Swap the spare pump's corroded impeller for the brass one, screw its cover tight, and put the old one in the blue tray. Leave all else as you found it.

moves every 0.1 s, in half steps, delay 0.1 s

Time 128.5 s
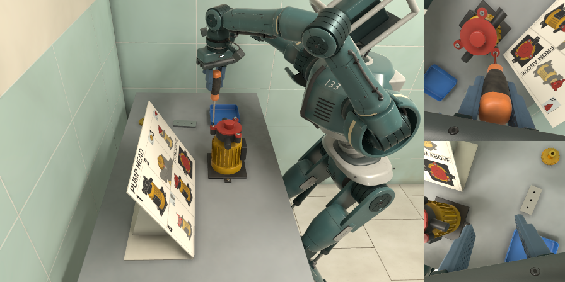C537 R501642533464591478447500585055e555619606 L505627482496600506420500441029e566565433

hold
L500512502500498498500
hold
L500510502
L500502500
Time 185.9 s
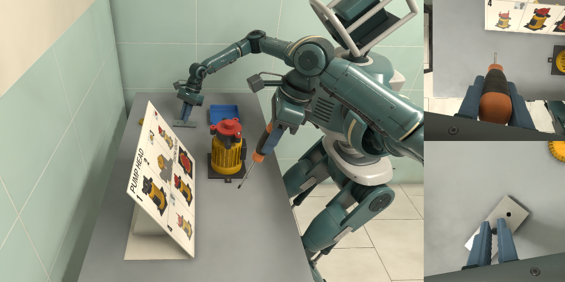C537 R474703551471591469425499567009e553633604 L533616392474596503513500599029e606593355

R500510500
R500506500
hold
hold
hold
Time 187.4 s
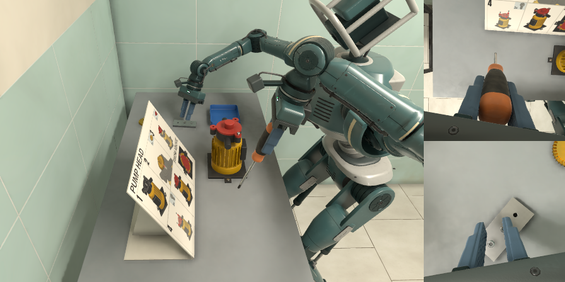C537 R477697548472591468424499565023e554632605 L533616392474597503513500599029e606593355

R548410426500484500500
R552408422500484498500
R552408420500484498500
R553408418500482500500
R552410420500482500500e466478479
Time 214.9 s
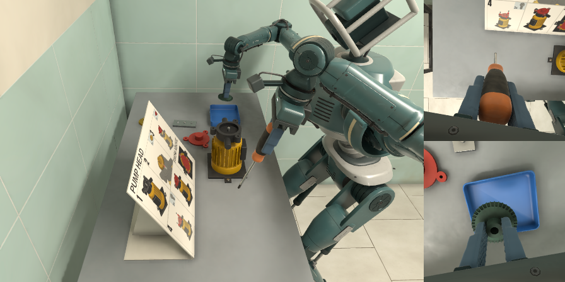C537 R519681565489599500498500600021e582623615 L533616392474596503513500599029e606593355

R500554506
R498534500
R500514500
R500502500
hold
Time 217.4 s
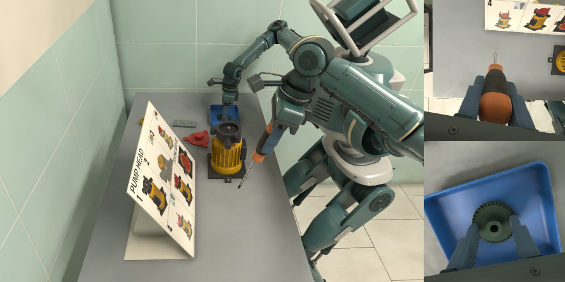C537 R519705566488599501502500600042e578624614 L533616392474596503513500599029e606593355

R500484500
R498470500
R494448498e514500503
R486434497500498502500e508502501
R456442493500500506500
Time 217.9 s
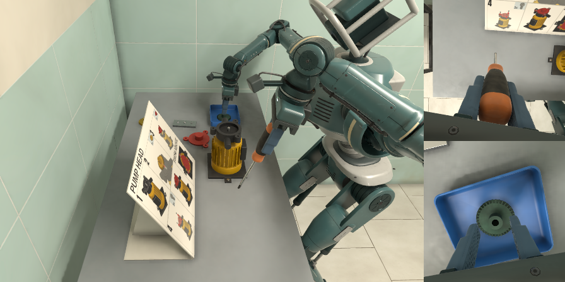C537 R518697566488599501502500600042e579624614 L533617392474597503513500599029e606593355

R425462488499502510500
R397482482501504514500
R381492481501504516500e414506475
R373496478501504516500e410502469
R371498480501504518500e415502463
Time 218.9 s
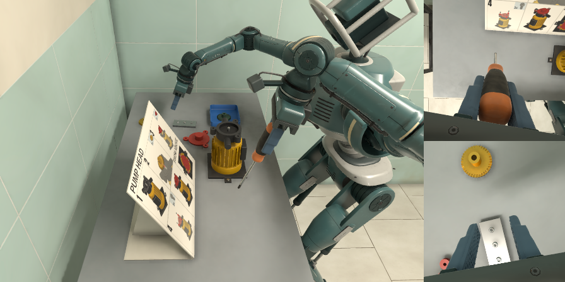C537 R457688556461592503509500600042e541628596 L533616392474596503513500599029e606593355

R391512483501504516500e441508439
R415522489501502510500
R442530495502502506500
R472530502
R488518503
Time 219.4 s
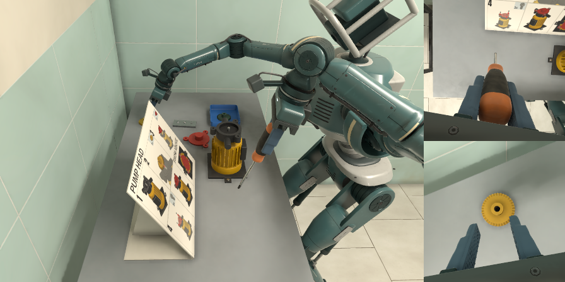C537 R438693554455589505511500599042e530630584 L533616392474597503513500599029e606593355

hold
hold
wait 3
R500502502
hold
hold
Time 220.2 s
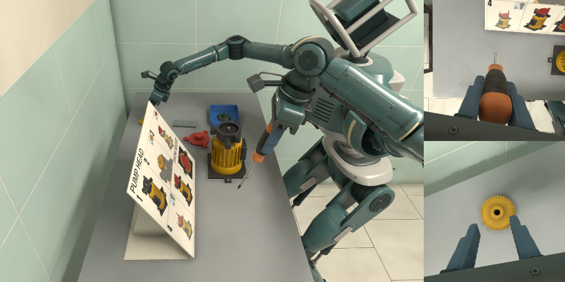C537 R437694554454589505511500599042e529631583 L533616392474596503513500599029e606593355

hold
R496508502
R490516505
R481528507
R477536506500500502500
R480538504
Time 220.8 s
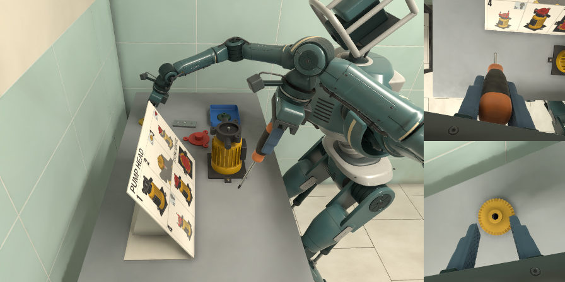C537 R434699555454589505511500599042e527634579 L533616392474596503513500599029e606593355

R482532503
R486524503
R490518501
R496512500
R498506500
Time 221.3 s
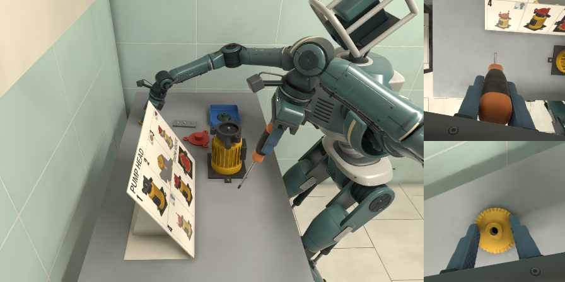C537 R431706556454588505511500599042e525638575 L533616392474596503513500599029e606593355

hold
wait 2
R500502502
R500500500500500500460
R500500500500500500460
R500500500500500500460
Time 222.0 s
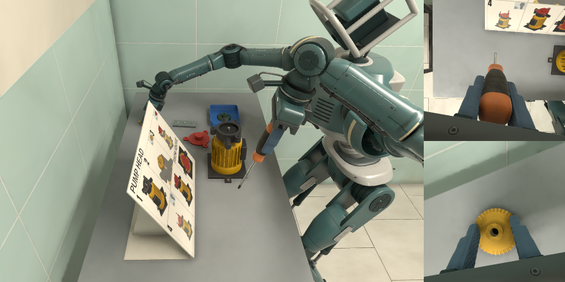C537 R431706556454588505511500599039e525638575 L533616392474596503513500599029e606593355

hold
hold
hold
hold
R502492500
R502480500
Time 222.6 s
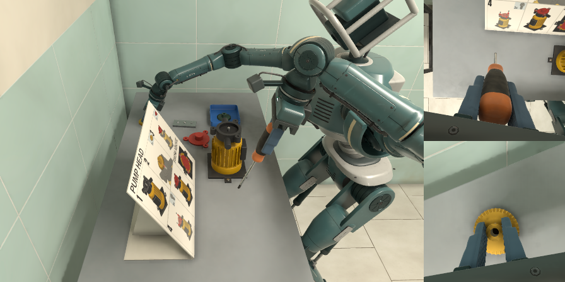C537 R431706556454588505511499599021e525637575 L533616392474596503513500599029e606593355

R502462500
R504450498
R504454498
R504468500
R502482500
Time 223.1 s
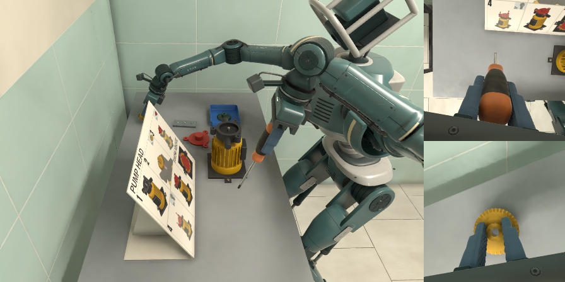C537 R432696556454588505511500599021e527633578 L533616392474596503513500599029e606593355

R502492500500498500500
hold
R500500500
hold
hold
R513490487500494500500
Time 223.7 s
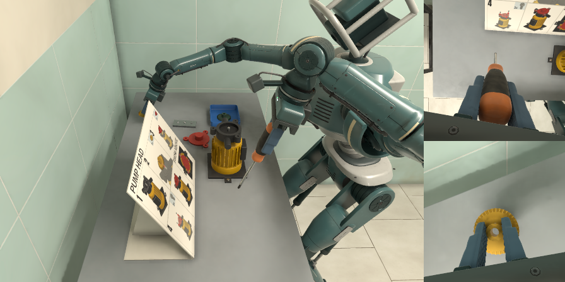C537 R432695556454588505510500599021e527633579 L533616392474597503513500599029e606593355

R530478474500484500500
R554462454500472500500
R575450438500462500500
R586444426500456500500
R590442425500454500500
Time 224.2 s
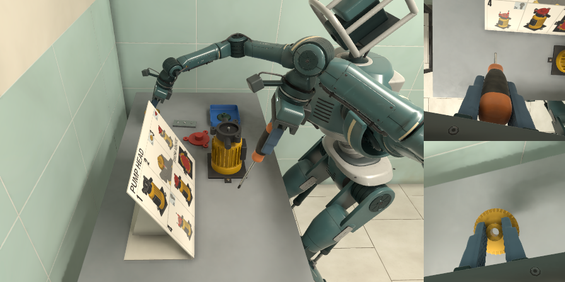C537 R442688547453588497491499600021e532630587 L533616392474597503513500599029e606593355

R590442423498452500500e526472530
R592440421498452500500e522472524
R592440421500452498500e515482515
R592442423500452498500e509488509
R592444423500452500500e506486504
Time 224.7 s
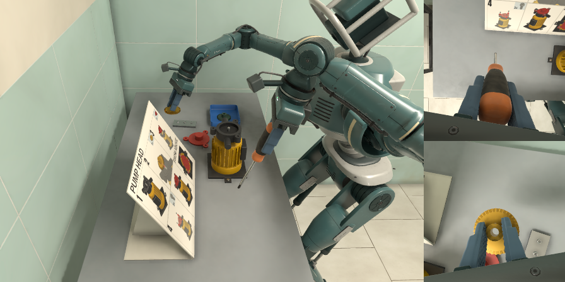C537 R469671524460589476447500585021e540623595 L533616392474596503513500599029e606593355

R592442423500452500500e500482500
R592444421500452500500e492482493
R592450421500452498500e483482483
R592466423500454498500e481486482
R588480425498456500500
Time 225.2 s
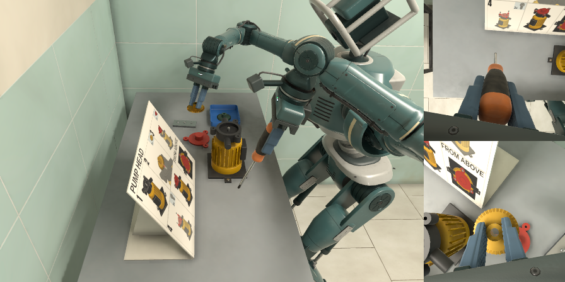C537 R493658504474589462417499555021e537619592 L533617392474597503513500599029e606593355

R586492426498458500500
R582500430500462500500
R569506441500472500500
R554510452500484498500
R535512465500492498500
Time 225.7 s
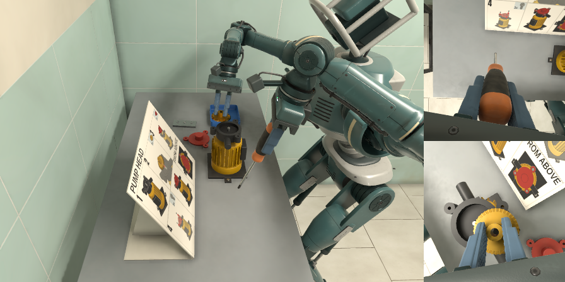C537 R514657486487589456404499526021e530618584 L533616392474597503513500599029e606593355

R522510478
R511504489
hold
hold
hold
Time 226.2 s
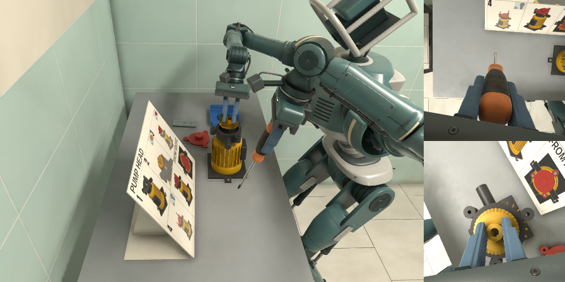C537 R518659482489589456403500524021e528618581 L533616392474596503513500599029e606593355

R500504502
R500508500
R500514500
R500518500
R500518500498500502500
R500518500
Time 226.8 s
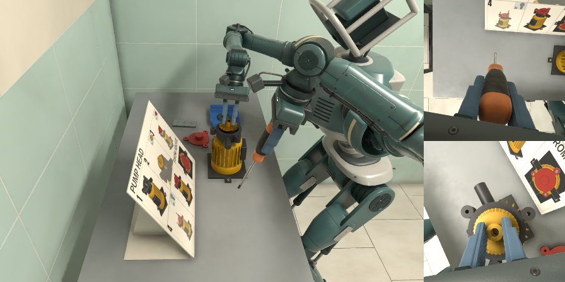C537 R518663482489589455403500524021e528620581 L533616392474596503513500599029e606593355

R500518500
R498522498e498504496
R498524498e498502498
R498524498
R498524496
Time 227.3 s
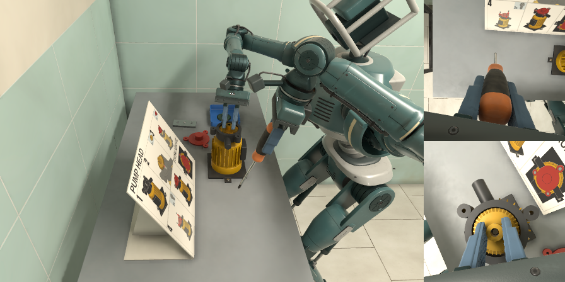C537 R518666482489588454403500524021e528621582 L533616392474596503513500599029e606593355

R496526496
R496528496502500498500
R496530496
hold
hold
R496526498
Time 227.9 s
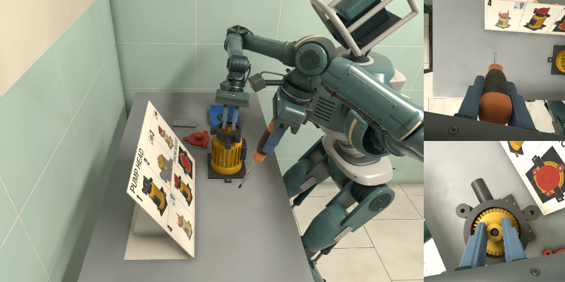C537 R518666482488588454403499524021e528622582 L533616392474596503513500599029e606593355

R498522498
R498514500
R498506500
R498502500
R498498500
hold
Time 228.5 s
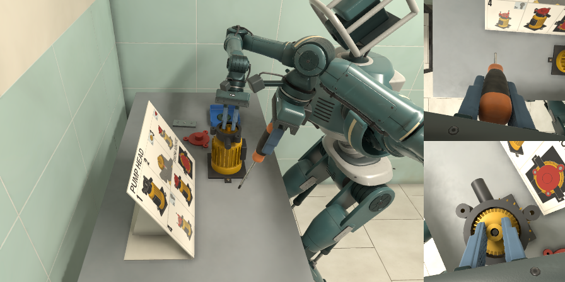C537 R518666482488588454403499524021e528622582 L533616392474596503513500599029e606593355

hold
hold
R498500500
R498502502
hold
R498506500500500500510
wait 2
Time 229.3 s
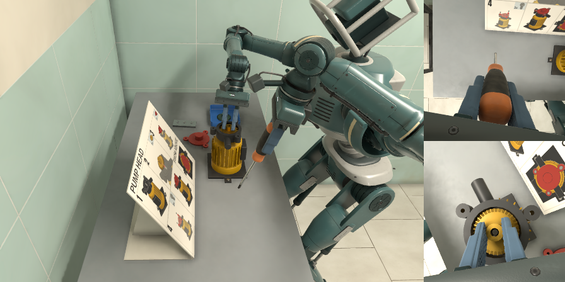C537 R518666482488588455403500524025e528622582 L533616392474596503513500599029e606593355

hold
R500504502
R500494502
R500482502
R498464506
R493452515
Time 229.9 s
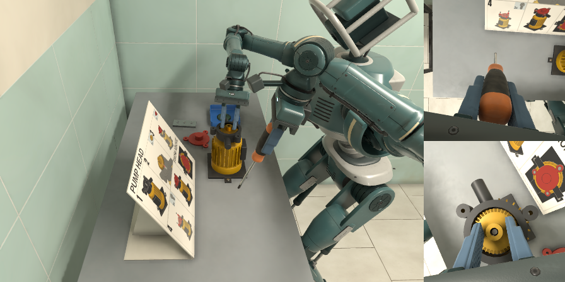C537 R518664482489589455403500524031e529620582 L533616392474597503513500599029e606593355

R476460544502500500500
R460474571502500498525
R448488594504500498500
R444496606e560504559
R444504606504500498500e560504557
